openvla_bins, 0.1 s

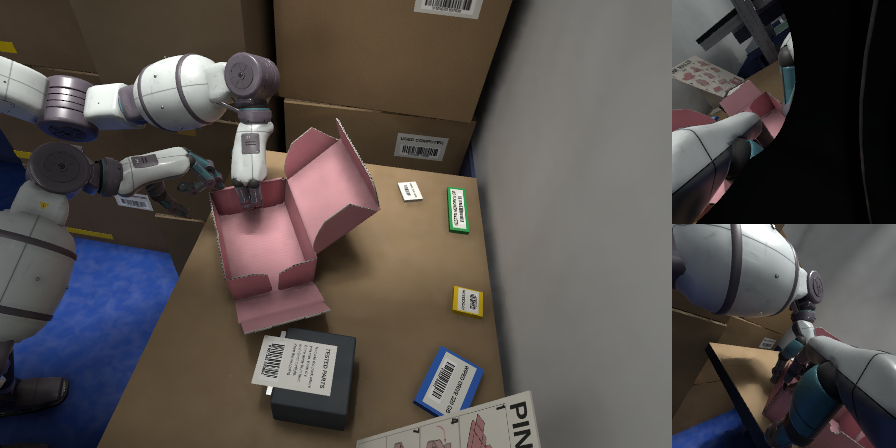R -274 -58 846, 35 47 81, 82 -57 -3, 47, tips 22 9 154, 23 99 155, 8 54 93. L -182 -50 894, -7 63 77, -11 -77 62, 9, tips 21 -32 154, 25 -67 152, 8 -56 81. Base. Camera 1415, 5 -67 -74

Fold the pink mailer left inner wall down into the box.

128 128 128 128 128 128 68 128 128 128 127 129 128 128 128 128 128 124 126 120 126 125 39 128 128 128 128 125 129 128 129 131 128 128 128
